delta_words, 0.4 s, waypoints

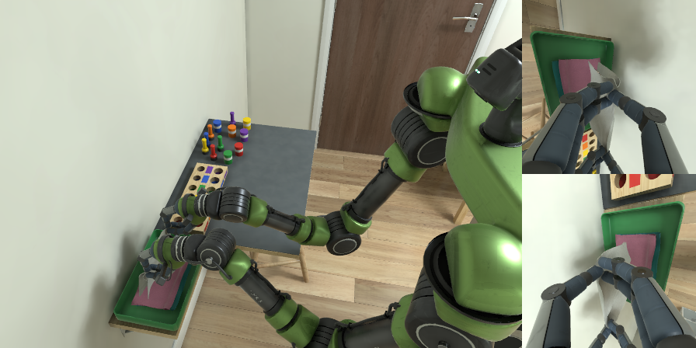R -251 874 695, -58 81 11, 79 59 -16, 0, tips 0 -17 143, 12 -6 144, -12 -5 144. L -285 869 554, -58 81 11, -80 -59 16, 0, tips 0 8 144, 12 -3 147, -12 -1 147. Base. Camera 1045, 0 69 72, 100 0 0

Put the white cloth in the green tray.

R left 65 down 38 away 12 tipnear 1 tipright 6t500522489i500484489m500483489 L left 65 down 40 away 13 tipnear 1 tipright 6t500473483i500524486m500523486 B500500500
